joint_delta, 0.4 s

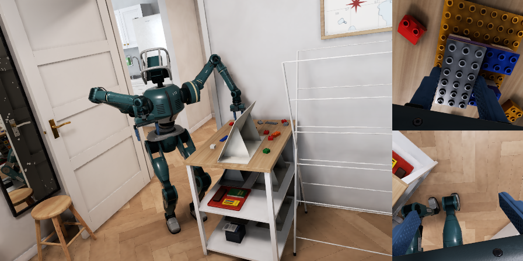R joints -36 132 42 111 -60 77 -135, 409 -255 997, 0 0 -100, 0 -100 0, 110. L joints 14 132 -71 122 116 -31 115, 160 532 822, 0 0 -100, 76 65 0, 47. Torso joints 319. Base. Camera 1990 -620 1531, -87 37 -33, 44 88 -17

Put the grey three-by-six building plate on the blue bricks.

R498506502497503500502500 L481469498484483518513490 B500500500
